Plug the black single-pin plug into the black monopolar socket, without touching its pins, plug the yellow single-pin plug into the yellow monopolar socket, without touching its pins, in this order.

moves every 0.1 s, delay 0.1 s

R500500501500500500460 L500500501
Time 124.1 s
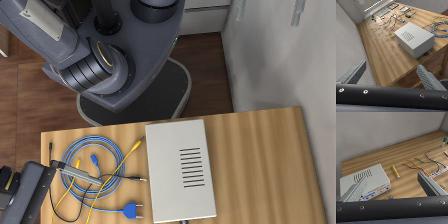C573 R463653248582549471468497405110e420610342 L551655346487551415418542538110e508611454

R501506504500499501460
R503515508500498501460
R506527513501497502500
R509539518502496504460
R510547520502495505460
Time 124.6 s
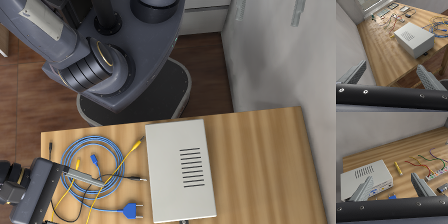C573 R466664253582552475473498404067e420610342 L551655346487551415418542538110e508611454

R510551521501495505460
R510552521501495505471
R510552521502495505500
R510553520502495504500
R509554520502495504500
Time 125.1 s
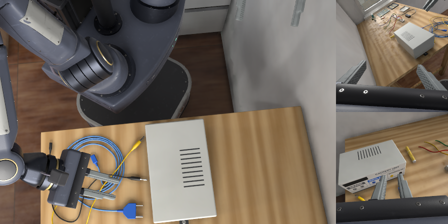C573 R471692264579559484482498402023e422609335 L551655346487551415418542538110e508611454

R508551518502496504500
R508549517501496504500
R506540514501497504500
R504530510501497503500
R502517506
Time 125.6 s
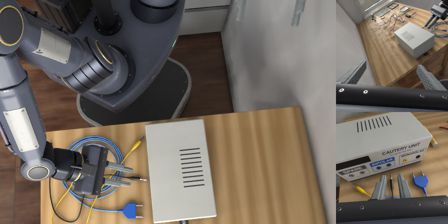C573 R475715271576564491488500401023e431610316 L551655346487551415418542538110e508611454

hold
L499499501
hold
hold
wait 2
R500499501
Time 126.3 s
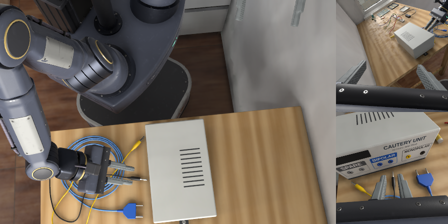C573 R475716272576564491489500401023e432610315 L551655346487551415418542538110e508611454

hold
hold
R500500501
R502506500
R505513499
R506517499
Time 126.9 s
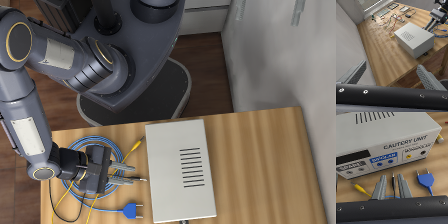C573 R477719272576564491489500401023e435611311 L551655346487551415418542538110e508611454

R505517499500499500500
R502515500
R500511500
R500506501
hold
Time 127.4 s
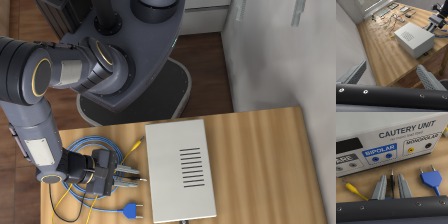C573 R478726271576564492490500401023e441614301 L551655346487551415418542538110e508611454

hold
R499499500500500500476
hold
hold
hold
hold
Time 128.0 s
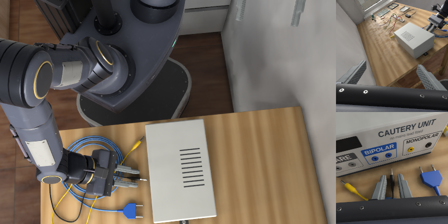C573 R478726271576564492490500401014e441614300 L551655346487551415418542538110e508611454

hold
hold
hold
R500490501500498500500
R500481498500496500500
R499477486499494500500
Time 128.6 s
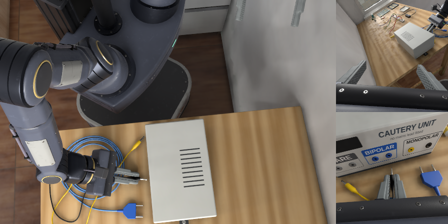C573 R478723271576564494491500400008e439613305 L551655346487551415418542538110e508611454

R499480472500492500500
R499488461500491500500
R499495456500491500500
R501498461500493499500
R503499471500494499500
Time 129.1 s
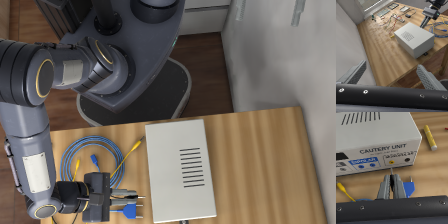C573 R478717254576565505506500400008e445617295 L551655346487551415418542538110e508611454

R506499484
R509499494499499500500
R508498500
hold
hold
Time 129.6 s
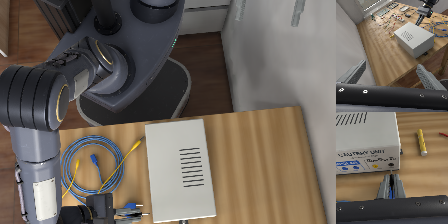C573 R481717248576564508510500401008e447619292 L551655346487551415418542538110e508611454

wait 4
R499499501
hold
hold
R501500501
R503499501
R504499501
R505499502
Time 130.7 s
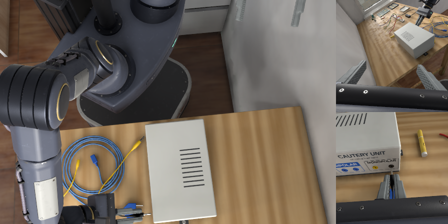C573 R482716248576564508510500401008e447619292 L551655346487551415418542538110e508611454

R506499502
R505499502
R503499501
R501499501
hold
hold
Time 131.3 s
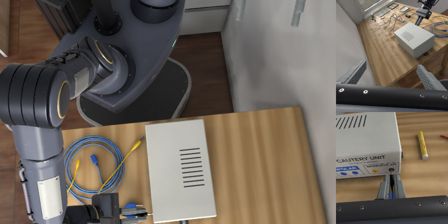C573 R484716248576564508510500401008e448618293 L551655346487551415418542538110e508611454

R505499502
R510499502500500499500
R513498503
R513498503
R511498503500500498500
hold
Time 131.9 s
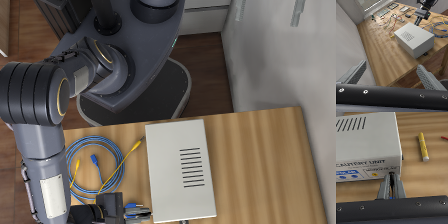C573 R487716248575565507510500400008e448618294 L551655346487551415418543538110e508611454

L501500501
hold
R505498502
R502498502500499499500
R498499501
R497499501
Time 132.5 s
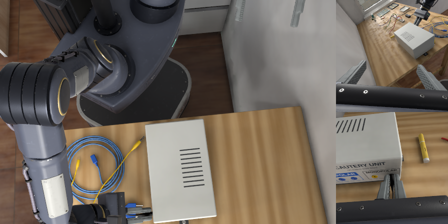C573 R488716248576564508510500401008e448618293 L551655346487551415418542538110e508611454

R498499501500500500500 L500499502
hold
hold
R499499501500500500516
hold
hold
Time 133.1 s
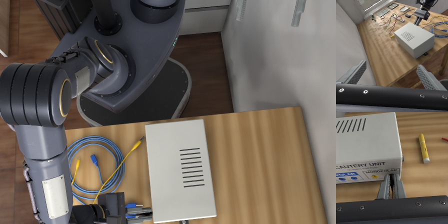C573 R488716248576564508510500401008e448618293 L551655346487551415418542538110e508611454

hold
hold
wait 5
R501499501
hold
R501499501
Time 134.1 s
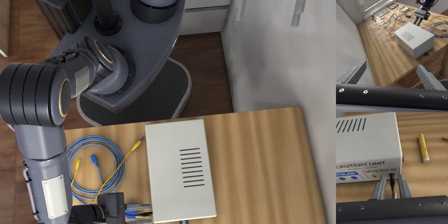C573 R488716248576564508510500401024e448618293 L551655346487551415418542538110e508611454

hold
hold
R495490501
R491482502500499500500
R487479509500496500500
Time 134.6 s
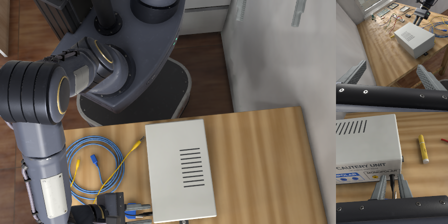C573 R486713248576564508511500401024e446617296 L551655346487551415418542538110e508611454

R487482518500492500500 L499500501
R490491528500487500500
R493500535500484500500
R495505538500482500500
R495505538500482500500
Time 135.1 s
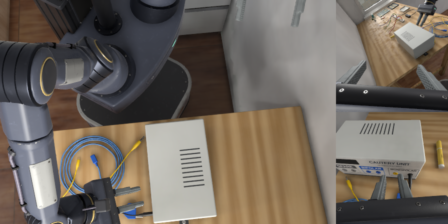C573 R481710262572564525533500406024e442614301 L551655346487551415418542538110e508611454

R494506540500482500500
R494507539500482500500
R494507539501482500500
R494507537501483500500
R494507535500484500500
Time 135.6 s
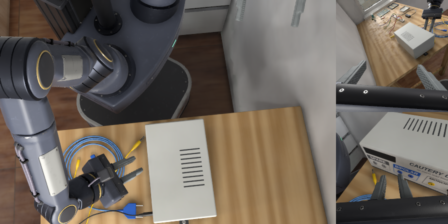C573 R479714282561564547561500421024e442613302 L551655346487551415418542538110e508611454

R494507532500485500500
R495505525500488500500
R496503517500492500500
R498501509500496500500
hold
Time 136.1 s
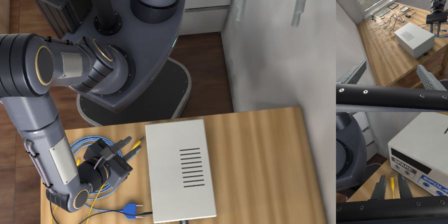C573 R477716294551564557574500433024e441613303 L551655346487551415418542538110e508611454

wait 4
R499500500
hold
hold
hold
R501506503500499500500
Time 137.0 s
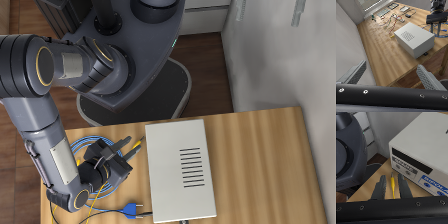C573 R477716293551564557574500433024e442613303 L551655346487551415418542538110e508611454

R502514505
R503517505
R502517504
R501514503
R500511502
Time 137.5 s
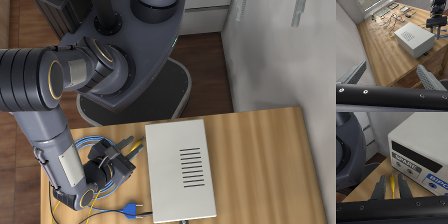C573 R478724295551564558575500434024e447617296 L551655346487551415418542538110e508611454

R499506501
hold
hold
R500499501500500500475
hold
hold
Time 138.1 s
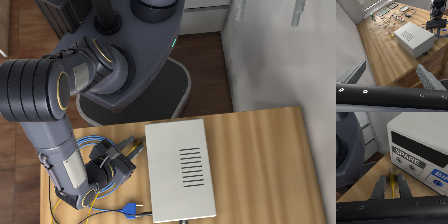C573 R478726295551564557575500434024e448617295 L551655346487551415418542538110e508611454

hold
hold
hold
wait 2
R498490499500505500500
R496481496500511500500
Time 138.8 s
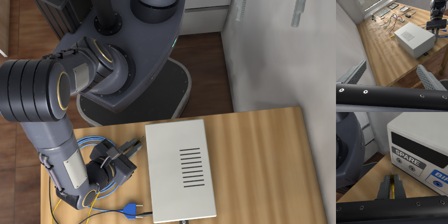C573 R478726295551564557575500433008e447617296 L551655346487551415418542538110e508611454

R496478490499515500500
R497482482500517500500
R499489471500518500500
R500495463500519500500
R500498460500519500500
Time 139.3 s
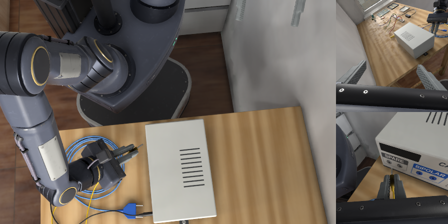C573 R477717285565564540552500415008e440613303 L551655346487551415418542538110e508611454

R500499459500519500500
R500498458499520499500
R500499460499519499500
R500499466500517500500
R501499474500513500500
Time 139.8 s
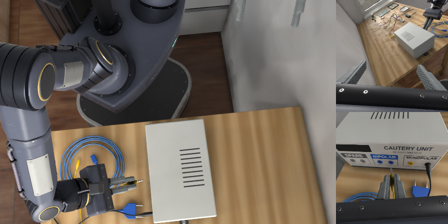C573 R477717264575564516520500402008e443615298 L551655346487551415418542538110e508611454

R506498485499508500500
R510499493499504500500
R508499499
R503499501
hold
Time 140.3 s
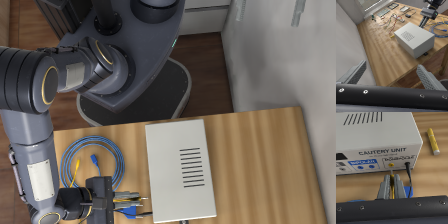C573 R480717257576564508510500401008e443615298 L551655346487551415418542538110e508611454

hold
R501499501
R503499501
R505499502
R506499502
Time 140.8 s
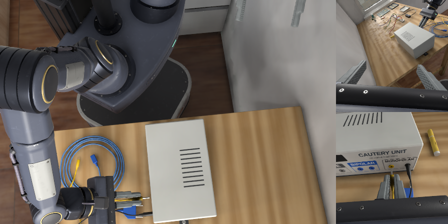C573 R481716258576564508510500401008e443615298 L551655346487551415418542538110e508611454

R508499502
R509499502
R510499503
R512499503501500499500
R512499503
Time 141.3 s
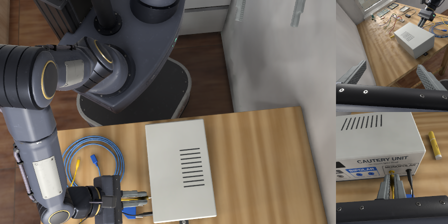C573 R485717258576564507509500400008e443615299 L551655346487551415418542538110e508611454

R512499503500500498500
R511499503
hold
hold
R502499502500499499500
R499499501
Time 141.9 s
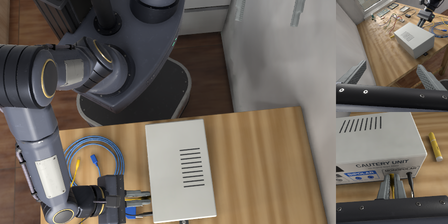C573 R487717258576564507509500400008e443615299 L551655346487551415418542538110e508611454

R498499501
R498499501500500500500
L499499501
R499499501
R499499501500500500516
hold
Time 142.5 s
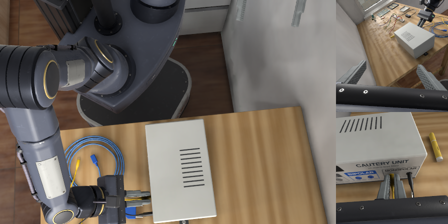C573 R487717258576564507509500400008e444615299 L551655346487551415418542538110e508611454

hold
hold
R498499501
R499499501
R499498501
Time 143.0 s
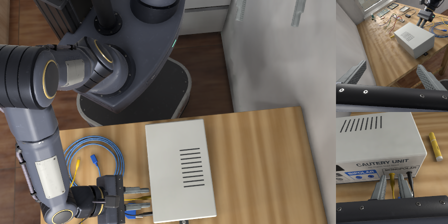C573 R486717258576564507509500400024e443615299 L551655346487551415418542538110e508611454

R495490501 L499499501
R489480500
R482472499
R476467498500500500536
R471465498
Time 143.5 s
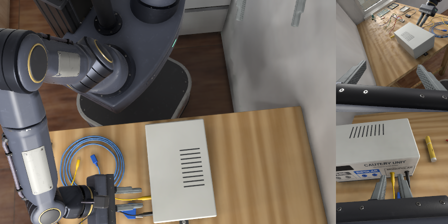C573 R479706258576564507509500400024e437612307 L551655346487551415418542538110e508611454

R468466497
R472473498
R481482499
R491491500
hold
